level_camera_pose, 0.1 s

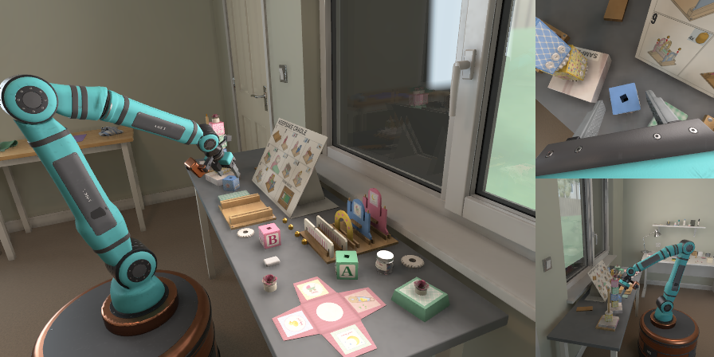R -198 479 1368, 24 83 51, 91 0 -43, 71. Base. Camera 553, -3 35 94, 100 7 0
R450620592524583551591500457071 B500500500

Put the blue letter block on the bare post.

R450626592524583551591500458071
